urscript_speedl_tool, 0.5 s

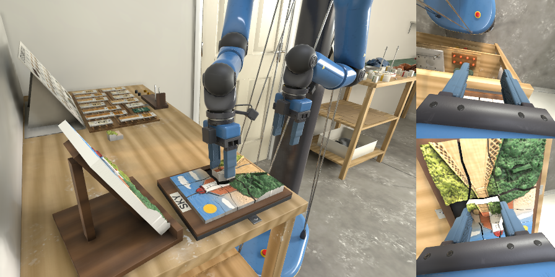R 54 360 562, 9 98 -15, 53 -17 -83, 53. L 248 325 701, 0 100 0, 51 0 -86, 60. Base. Camera 416, 2 44 90, 100 -5 0

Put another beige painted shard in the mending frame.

speedl(in_tool([0.000, -0.008, 0.028, -0.13, 0.00, 0.00]), a=5) # right
rq_move(138) # right
speedl(in_tool([0.000, 0.000, 0.000, 0.00, 0.00, 0.00]), a=5) # left
rq_move(93) # left
set_base([0.000, 0.000, 0.000])
